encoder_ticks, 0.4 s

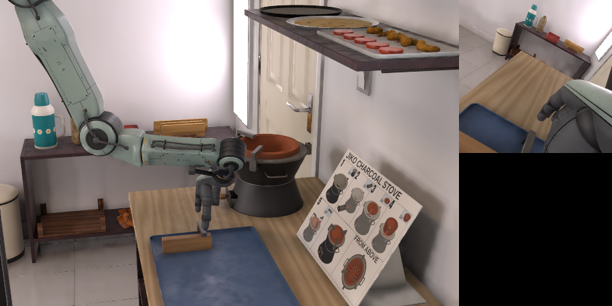R joints 22 16 72 34 -107 -98, 485 -52 96, -18 2 -98, 9 100 0, 67, tips 20 -2 149, 19 114 150, 8 52 89, -13 48 80. Torso joints 832. Base. Camera 57 -1643 860, 29 90 -33, 95 -30 0
2295,2231,2869,2438,835,929,67,20,-2,149,19,114,150,8,52,89,-13,48,80,832,0,0,2048

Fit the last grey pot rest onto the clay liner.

2292,2233,2849,2434,854,918,67,19,-2,149,19,114,150,8,53,89,-13,48,80,832,0,0,2048
